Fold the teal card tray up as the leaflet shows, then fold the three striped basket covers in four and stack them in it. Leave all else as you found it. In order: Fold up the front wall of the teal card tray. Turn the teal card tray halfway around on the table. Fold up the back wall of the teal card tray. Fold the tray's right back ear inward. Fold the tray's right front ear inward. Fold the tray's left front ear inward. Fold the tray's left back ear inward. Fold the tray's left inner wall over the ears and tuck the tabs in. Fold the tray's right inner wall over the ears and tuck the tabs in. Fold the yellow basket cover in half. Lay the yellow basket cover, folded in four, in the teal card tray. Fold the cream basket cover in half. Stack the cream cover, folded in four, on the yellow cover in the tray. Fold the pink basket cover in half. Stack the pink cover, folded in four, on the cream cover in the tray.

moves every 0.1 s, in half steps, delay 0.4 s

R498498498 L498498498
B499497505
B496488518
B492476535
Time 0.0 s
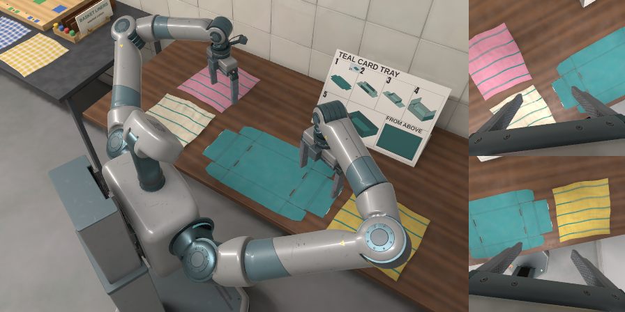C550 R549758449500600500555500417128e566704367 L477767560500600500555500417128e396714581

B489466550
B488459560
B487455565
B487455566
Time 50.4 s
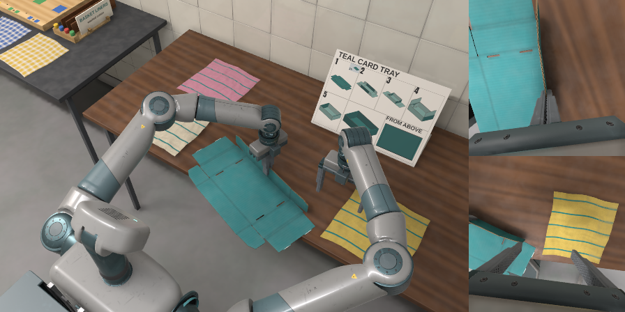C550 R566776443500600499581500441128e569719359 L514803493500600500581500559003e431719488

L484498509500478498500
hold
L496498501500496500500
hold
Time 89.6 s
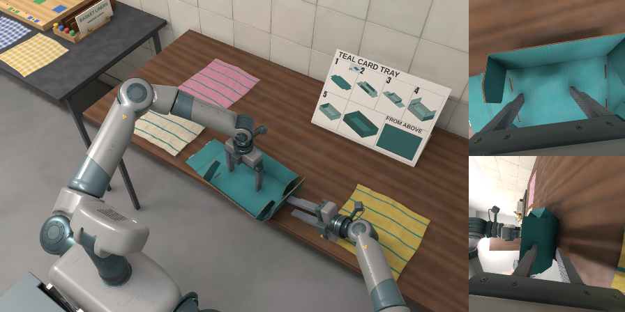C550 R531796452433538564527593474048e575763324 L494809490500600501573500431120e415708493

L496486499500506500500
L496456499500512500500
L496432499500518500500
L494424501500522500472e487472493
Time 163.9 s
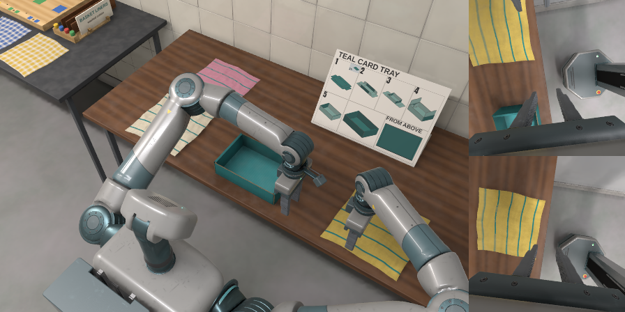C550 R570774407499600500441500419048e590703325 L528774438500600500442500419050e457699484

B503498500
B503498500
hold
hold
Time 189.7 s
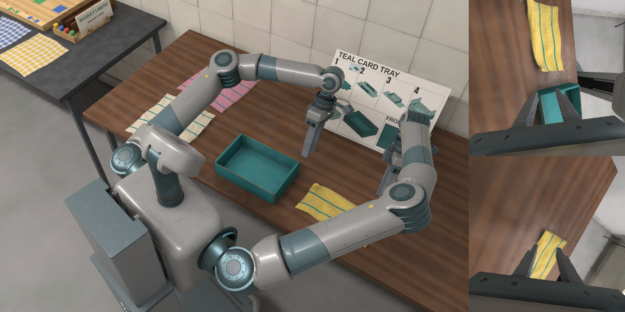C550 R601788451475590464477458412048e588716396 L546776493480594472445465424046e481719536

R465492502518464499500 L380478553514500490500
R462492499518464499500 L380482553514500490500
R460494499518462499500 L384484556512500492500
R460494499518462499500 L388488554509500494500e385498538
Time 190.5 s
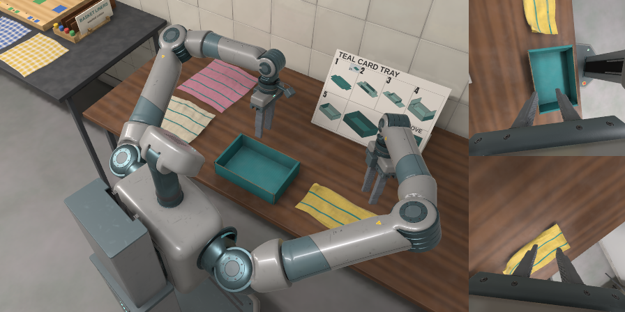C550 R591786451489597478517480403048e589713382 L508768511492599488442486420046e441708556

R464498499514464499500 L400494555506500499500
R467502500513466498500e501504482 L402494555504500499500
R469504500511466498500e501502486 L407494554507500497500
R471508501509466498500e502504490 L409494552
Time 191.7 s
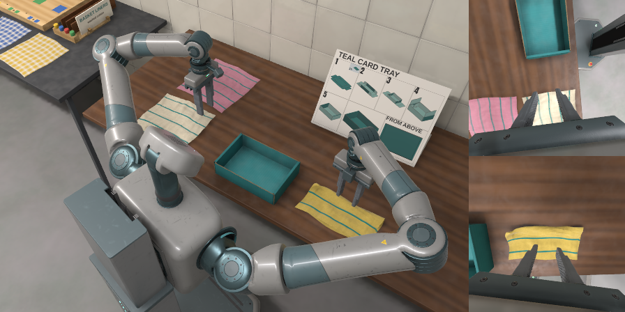C550 R575788452499600497572499430048e590715370 L459765539499600497441497419046e383719563

hold
hold
hold
hold
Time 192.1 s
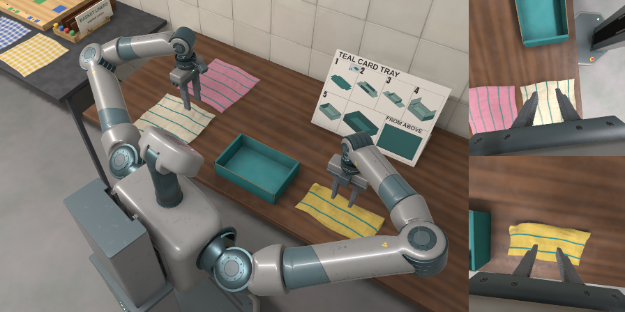C550 R572791452500600500580500440048e591717369 L449765545500600499441500419046e370725560

hold
R501498496
L501498496
R501498496
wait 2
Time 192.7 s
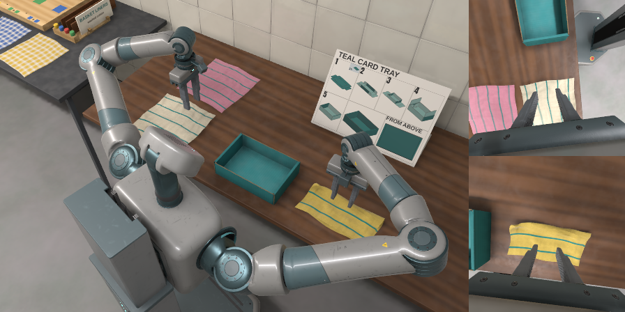C550 R572791452500600500581500441048e591717369 L448765545500600499441500419046e370726560

R498514500
R498530500500502500500
R498546500500504500500
R500552502e506520511
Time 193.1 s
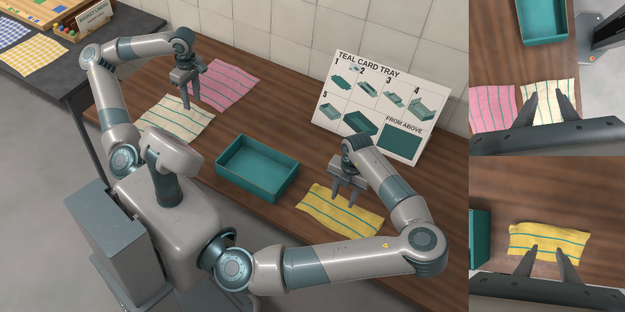C550 R572791452500600500581500441048e591717369 L448765545500600500441500419046e370725560

R498552502
R498546502500502498500
R498540500
R498534500
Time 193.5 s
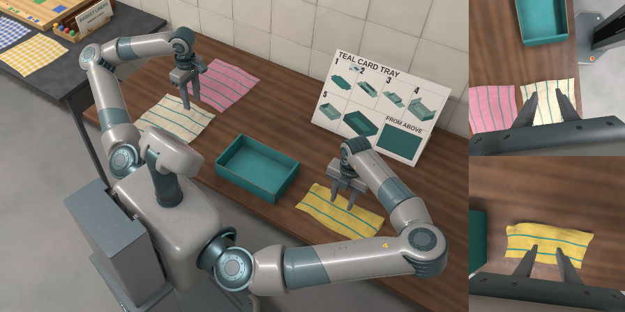C550 R572797452500600500580500440048e591720370 L448765545500600499441500419046e370725560

R500526500
R500520498
R500516498
R498512498
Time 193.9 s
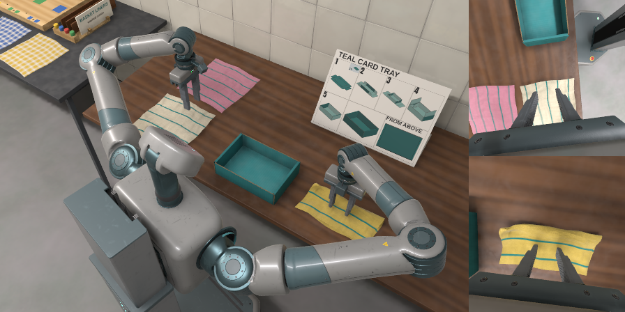C550 R572805452500600500579499439048e592723371 L448765545500600499441500419046e370725560

hold
hold
hold
R500500498500500500492
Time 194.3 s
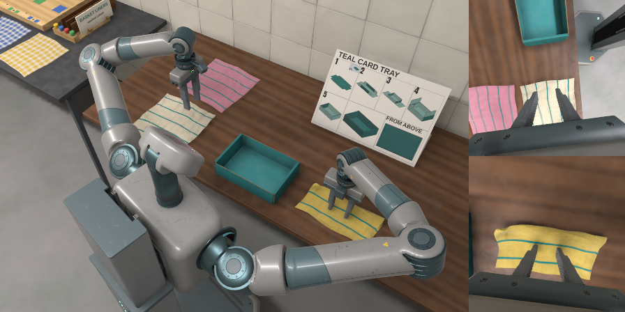C550 R572809453500600500579500439048e593725372 L448765545500600499441500419046e370725560

hold
hold
R500500498500500500503
R500500498500500500497
hold
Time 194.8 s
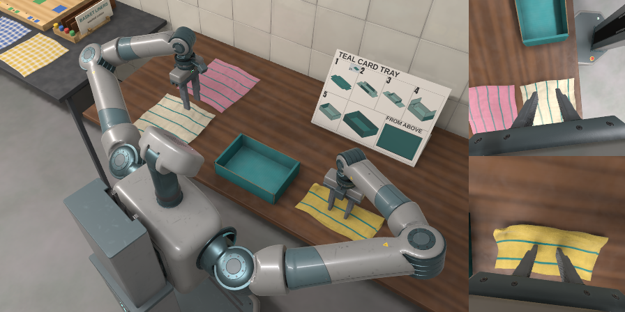C550 R572809453500600500579500439046e593726372 L448765545500600499441500419046e370725560

hold
hold
R498500498500500500493
hold
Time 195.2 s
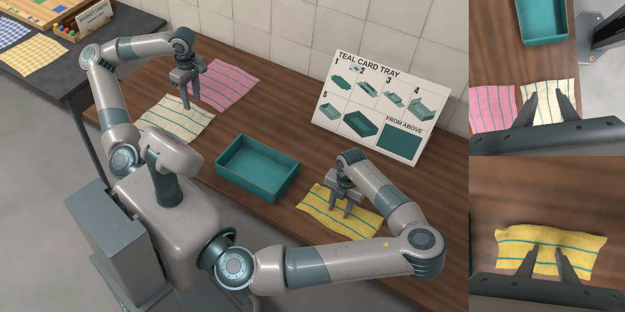C550 R572809453500600500579500439043e593726372 L448765545500600499441500419046e370726560

hold
hold
R500500498500500500496
hold
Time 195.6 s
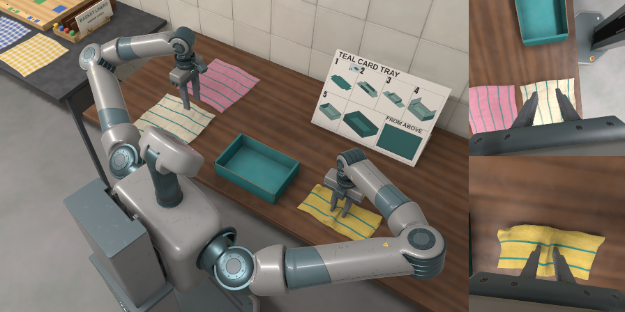C550 R572809453500600500579500439031e593726372 L448765545500600499441500419046e370725560

hold
hold
R498500498500500500494
hold
hold
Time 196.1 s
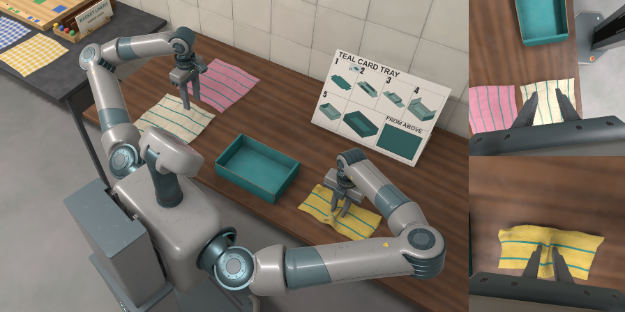C550 R572809453500600500579500439027e593726372 L448765545500600499441500419046e370725560

hold
R500500498500500500496
hold
hold
hold
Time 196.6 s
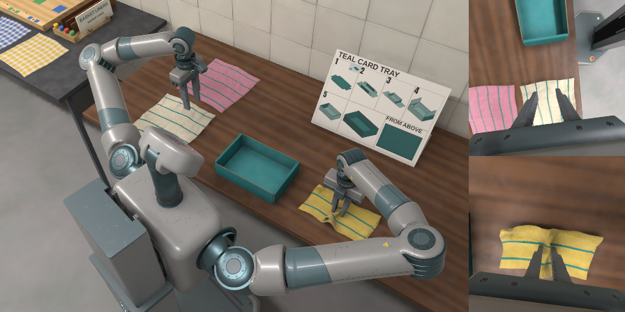C550 R572809453500600500579500439021e593726372 L448765545500600499441500419046e370725560

R498500498500500500494
hold
hold
hold
R500500498502500500494
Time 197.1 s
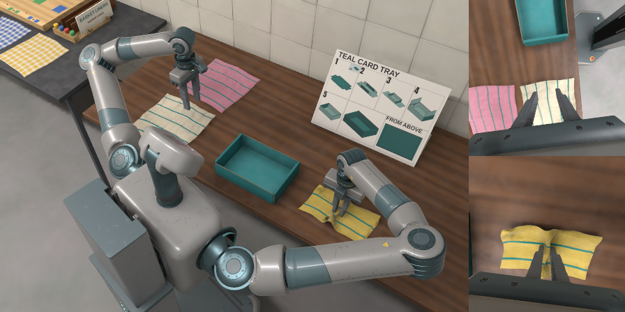C550 R572809453500600500579500439017e593726372 L448765545500600499441500419046e370725560

R500500498502500500494
R500500498500500500495
R498500500500500500495
R498500500500500500495
hold
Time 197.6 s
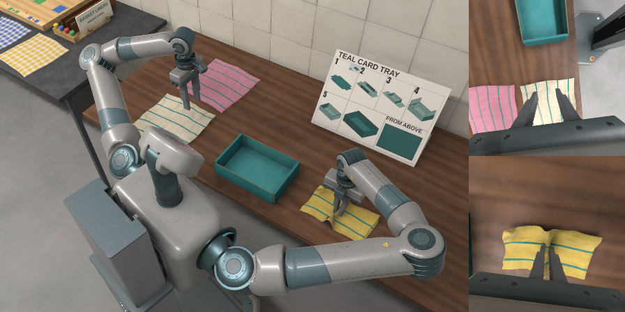C550 R572809452500600500579500439010e593726372 L448765545500600499441500419046e370725560

hold
R500500498
hold
hold
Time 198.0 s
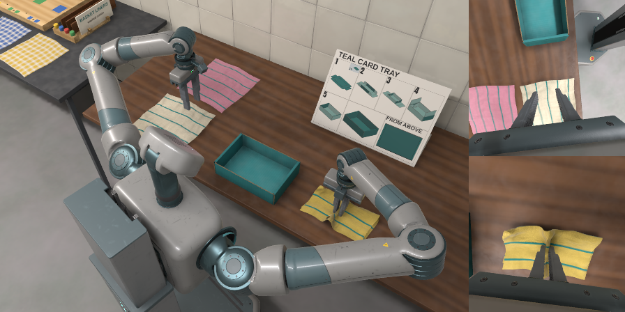C550 R572809453500600500579500439010e593726372 L448765545500600499441500419046e370725560

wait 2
R498498498
R498494498
R500480498
R500466498
R500452500e494474499 L499498496
R498446500e492468499
R498442500
R498440498
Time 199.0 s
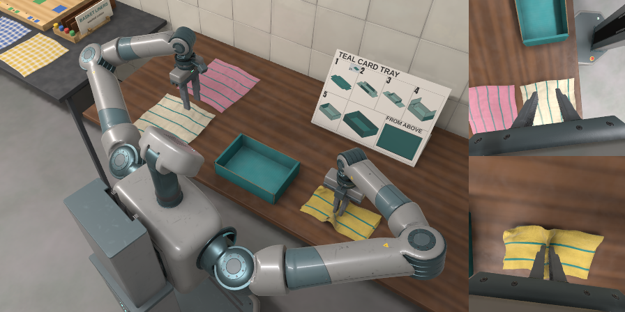C550 R572808452500600500579500439010e593726371 L449765545500600499441500419046e370726560

R496436497
R496432499
R494430501
R491428504
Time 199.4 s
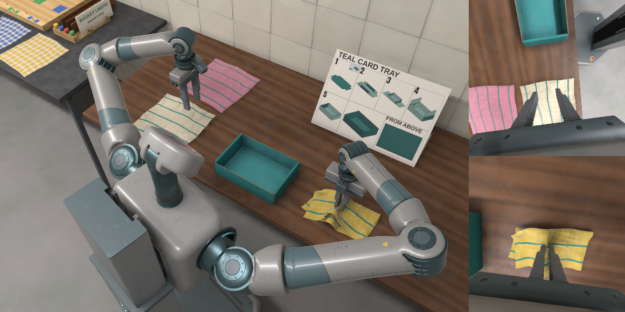C550 R572801453500600500579500439010e592721370 L448765545500600500441500419046e370725560

R487428506e488462510
R485430505e486458512
R482434507500498500500
R482440509
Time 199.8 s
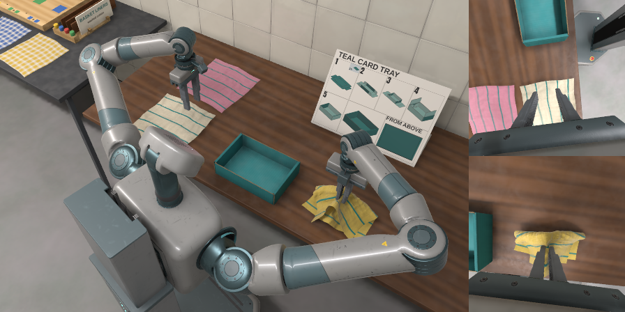C550 R571788453500600500579500439010e590716370 L448765545500600499441500419046e370725560

R475446512
R470450517500498500500
R466456520
R461458523
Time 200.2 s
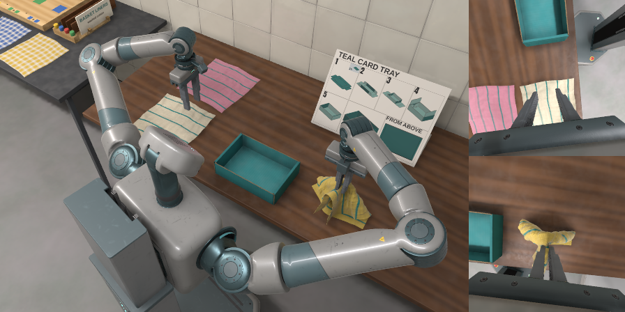C550 R569778454500600500579500439010e588709371 L448765545500600499441500419046e370725560

R457462524
R456466526e483470537
R456470526500498500500
R461474525
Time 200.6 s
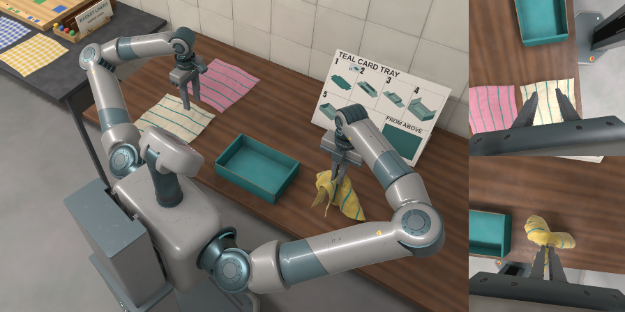C550 R565769456500600500580500440010e586704375 L448765545500600499441500419046e370725560

R471484515
hold
R496498499
hold
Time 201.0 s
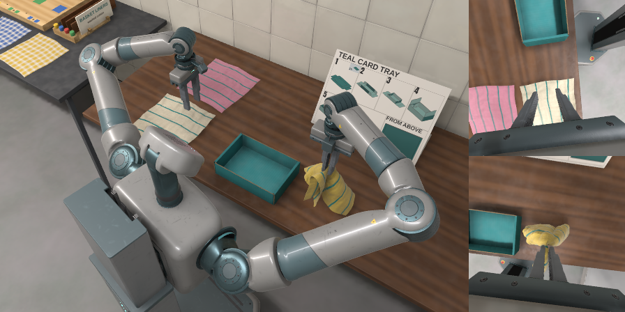C550 R557762462500600500580500440010e583699381 L448765545500600499441500419046e370725560

hold
hold
hold
hold
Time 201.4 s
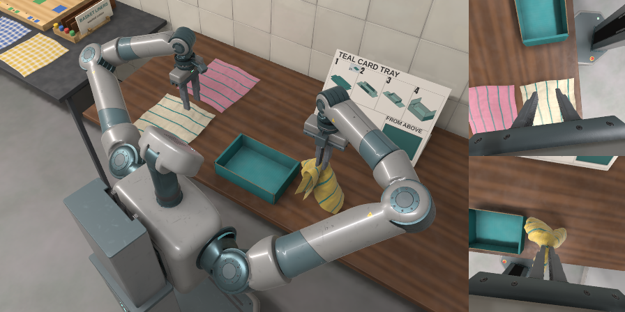C550 R553760464500600500581500441010e582697384 L448765545500600499441500419046e370725560

hold
hold
hold
hold
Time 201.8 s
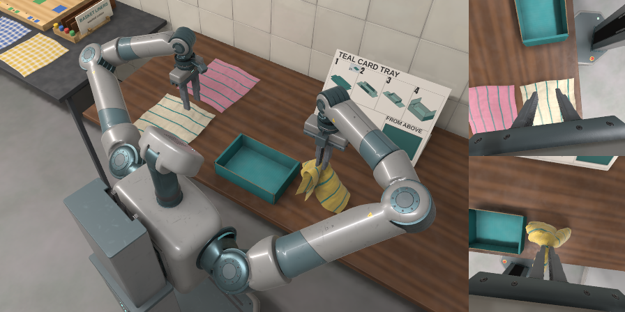C550 R553760464500600500581500441010e582697384 L448765545500600499441500419046e370725560

hold
hold
hold
hold
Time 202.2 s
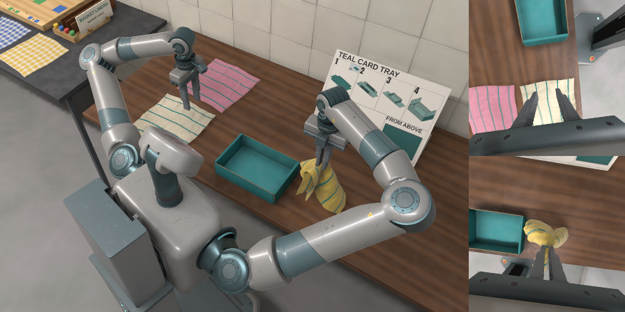C550 R553760464500600500581500441010e582697384 L448765545500600499441500419046e370725560

hold
hold
hold
hold
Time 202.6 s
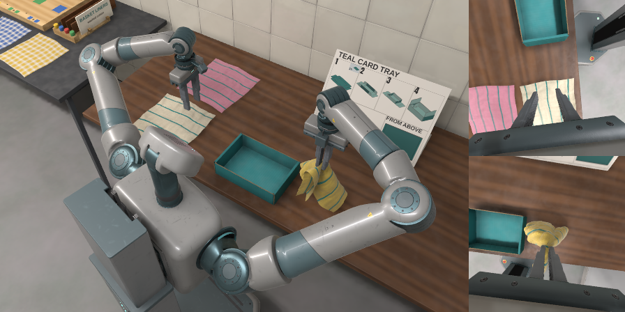C550 R553760464500600500581500441010e582697384 L448765545500600499441500419046e370725560

hold
hold
hold
hold
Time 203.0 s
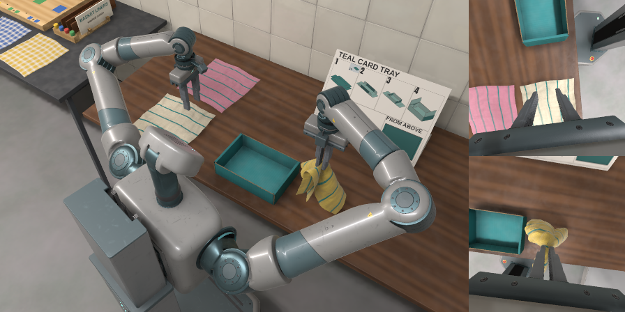C550 R553760464500600500581500441010e582697384 L448765545500600499441500419046e370725560

hold
hold
hold
hold
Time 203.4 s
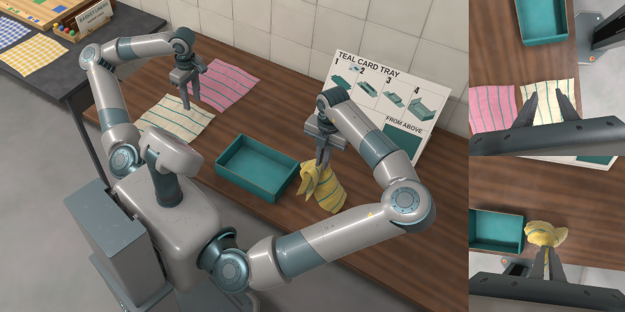C550 R553760464500600500581500441010e582697384 L448765545500600499441500419046e370725560

hold
hold
hold
R517488497502496498500
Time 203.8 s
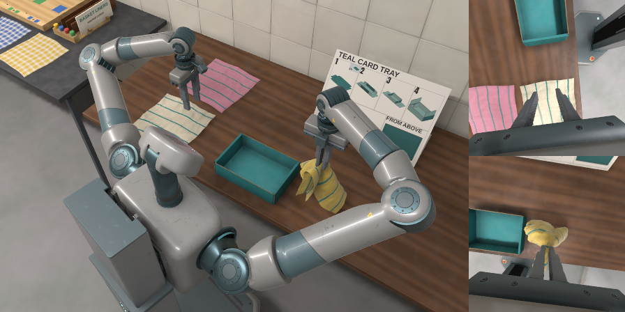C550 R553760464500600500581500441010e582697384 L448765545500600499441500419046e370725560

R533478496502490498500
R550470495505486497500
R558470497505486497500
R563470500505484497500e505504485
R567470500503484494500
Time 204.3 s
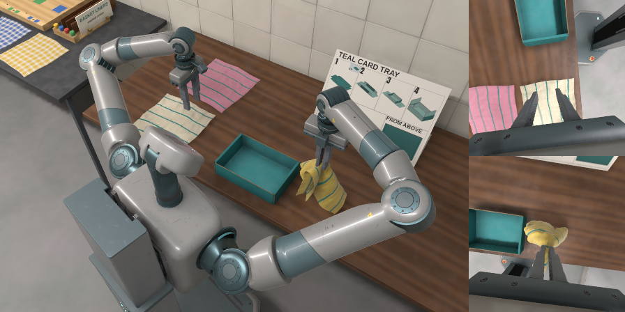C550 R554760464500600500581500442010e582697384 L448765545500600499441500419046e370725560

R570472505505482495500
R572478507505482495500
R573484510505480495500
R575488514505482493500
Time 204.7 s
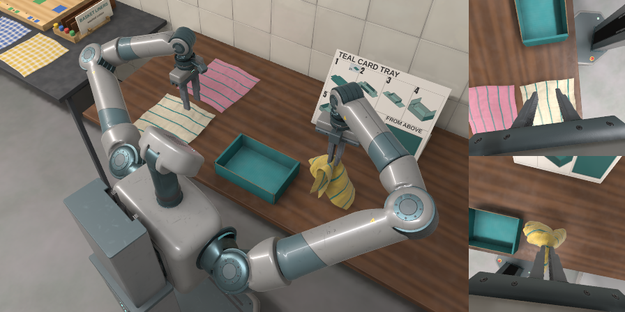C550 R563755464501600503586500449010e583699381 L448765545500600499441500419046e370725560

R574492516506482491500
R576492518506484491500e504510509
R574494520505484493500e502508511
R572494519505484493500
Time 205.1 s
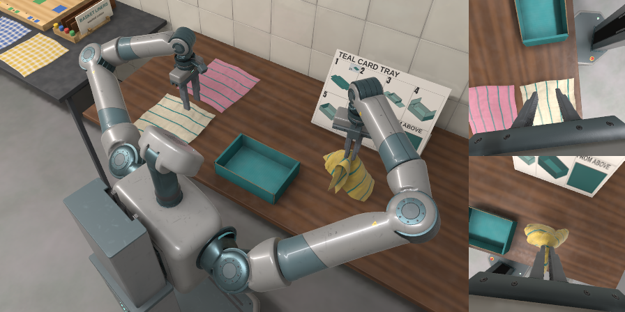C550 R576751466503600505591499459010e584700379 L448765545500600499441500419046e370725560

R569496521505484493500
R565496522505486493500
R561496524505486493500
R553496522503488494500e511534528
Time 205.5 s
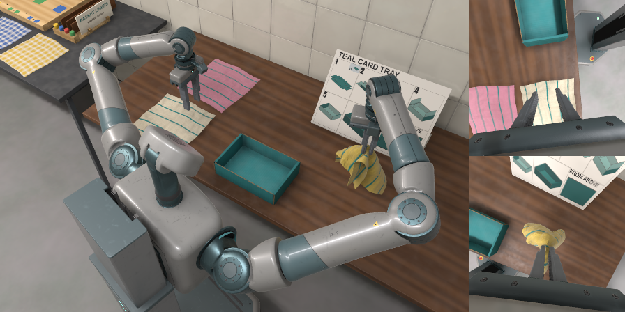C550 R589750469507599509595497468010e585702380 L448765545500600500441500419046e370725560

R536496513503492494500e512534525
R517500505e509524516
hold
hold
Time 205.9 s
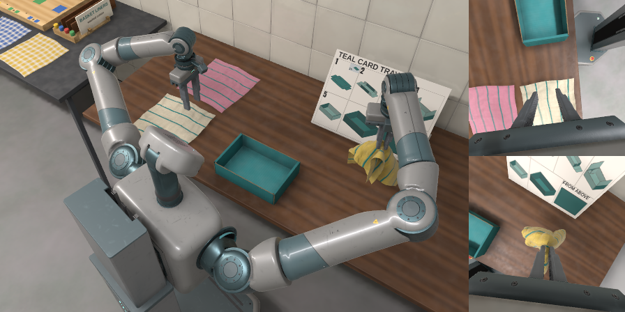C550 R599749473509599512597494476010e586704383 L448765545500600500441500419046e370725560

hold
hold
hold
hold
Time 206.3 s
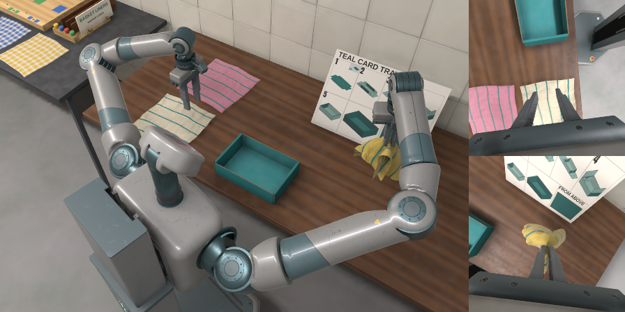C550 R605749476511598514598492480010e587708386 L449765545500600499441500419046e370725560

hold
hold
hold
hold
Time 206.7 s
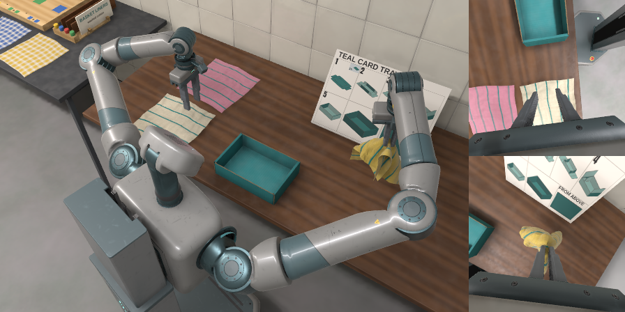C550 R605749476511598514598492480010e587708386 L448765545500600499441500419046e370725560

hold
hold
hold
hold
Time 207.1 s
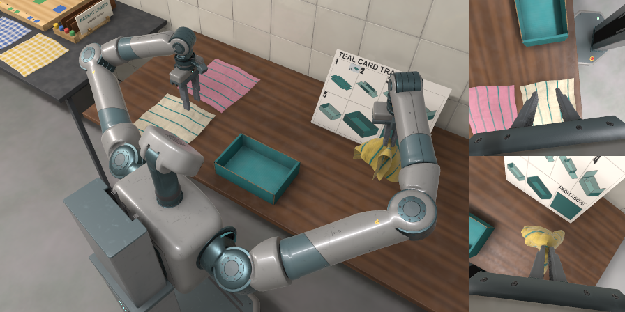C550 R605749476511598514598492480010e587708386 L448765545500600499441500419046e370725560

hold
hold
hold
hold
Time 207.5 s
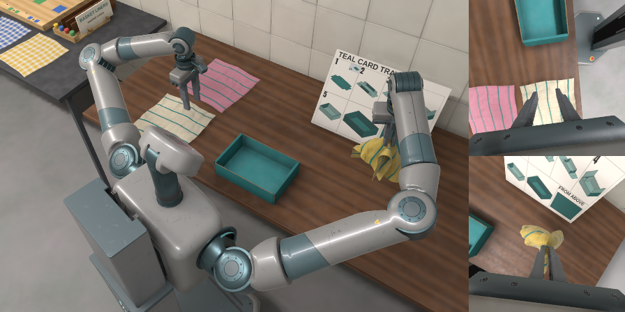C550 R605749476511598514598492480010e587708386 L448765545500600499441500419046e370725560

hold
hold
hold
hold
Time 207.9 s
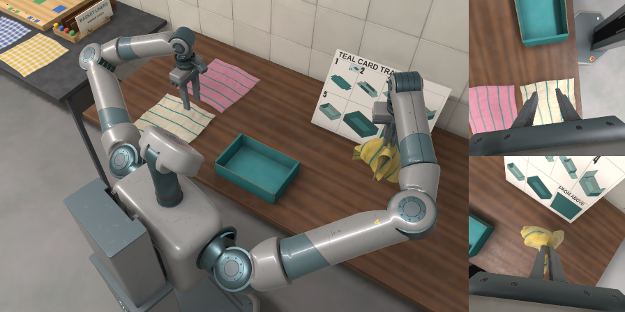C550 R605749476511598514598492480010e587708386 L448765545500600499441500419046e370725560

hold
hold
hold
hold
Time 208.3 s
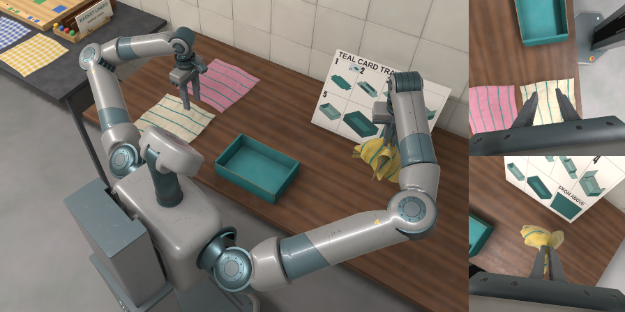C550 R605749476511598514598492480010e587708386 L448765545500600499441500419046e370725560

hold
hold
hold
hold
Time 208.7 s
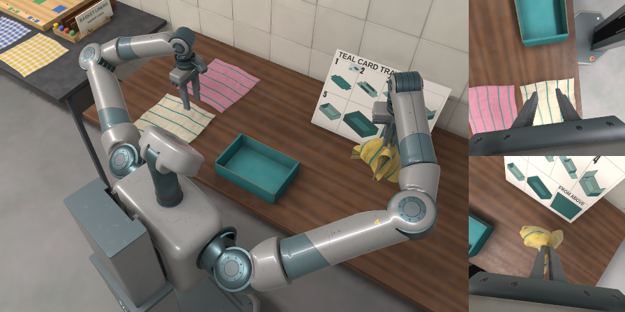C550 R605749476511598514598492480010e587708386 L448765545500600499441500419046e370725560

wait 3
R495514493
R490530488
R485542481
R482544478
R477540473500502502500
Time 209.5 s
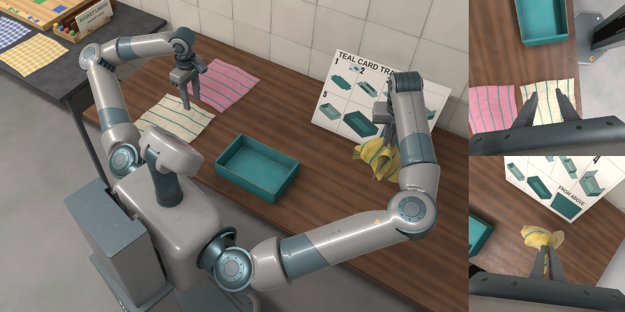C550 R605749476511598514598492480010e587708386 L448765545500600499441500419046e370725560

R471536468
R467530461502504502500
R461528456502504502500
R458528451502506502500
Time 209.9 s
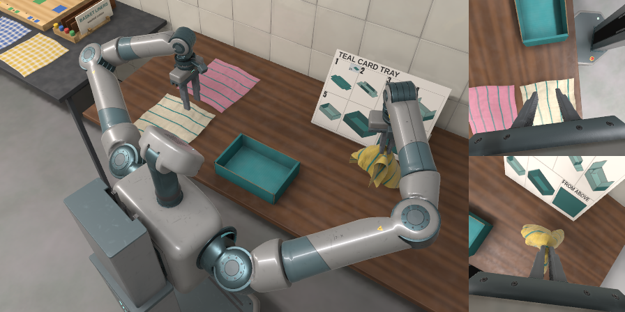C550 R603755473511598514598492480010e589711382 L448765545500600499441500419046e370725560

R457530449
R457532449500506502500e501510451
R457536449500506502500
R458538451500506502500
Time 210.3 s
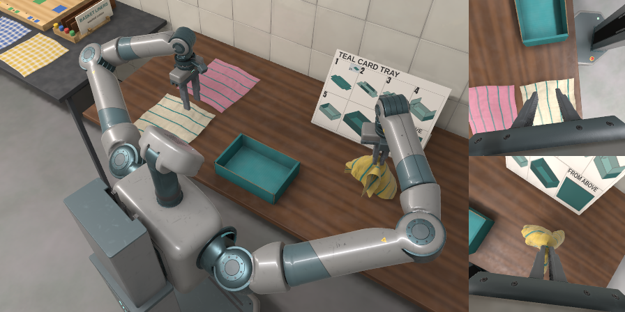C550 R597762466511598514597493478010e590715375 L448765545500600499441500419046e370725560

R458542453500506502500
R460544454500506502500
R462546454500506502500
R462546454500506502500
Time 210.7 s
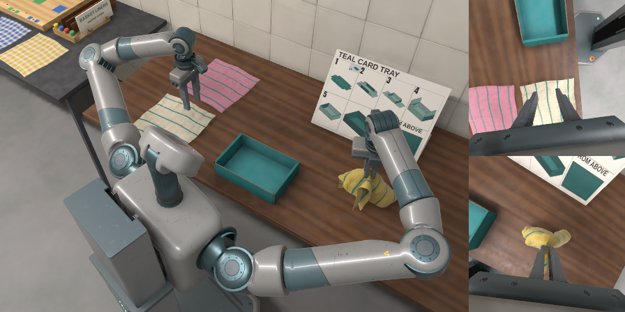C550 R590768458511598514596493474010e591717366 L448765545500600499441500419046e370725560

R461546456502506502500
R463546458502508502500
R465548459502508502500
R467548461500508502500e498516469
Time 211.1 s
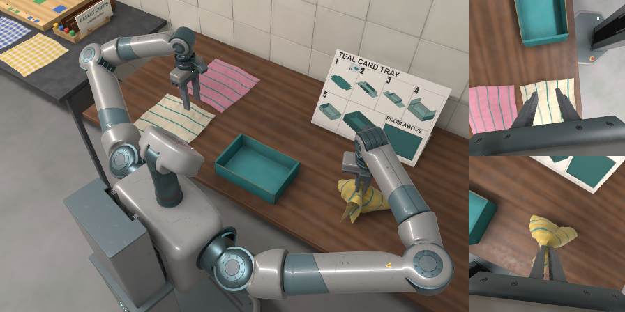C550 R584775451511598514595494471010e591721359 L448765545500600499441500419046e370725560

R468546464500506502500e497514471
R468542464500506502500e499520475
R470542466500506502500e500524476
R472540466502506500500e498524479
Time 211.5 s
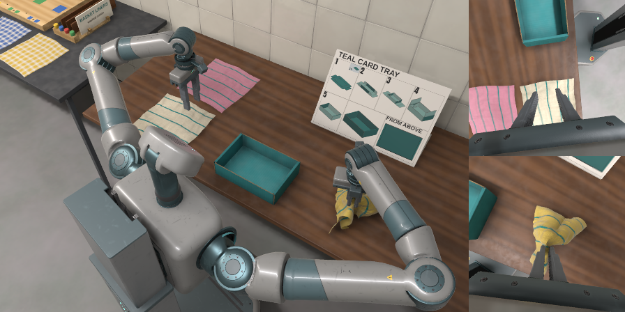C550 R577785443511598514594495466010e591725352 L448765545500600499441500419046e370725560

R473540469502506500500e496518479
R475538471500506500500e499520482
R478534474500506502500e499518486
R485522483
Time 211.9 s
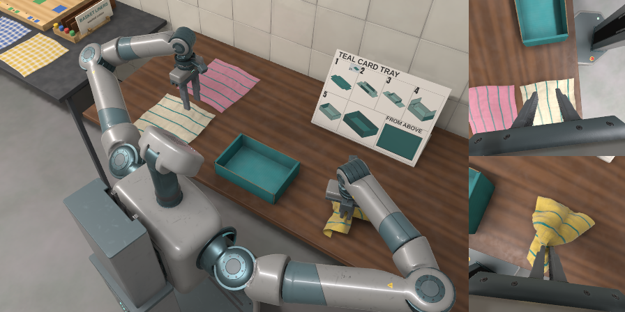C550 R572792437510598514593496462010e590729347 L448765545500600499441500419046e370725560

hold
hold
hold
R498498498500500500514 L521498488502500500494
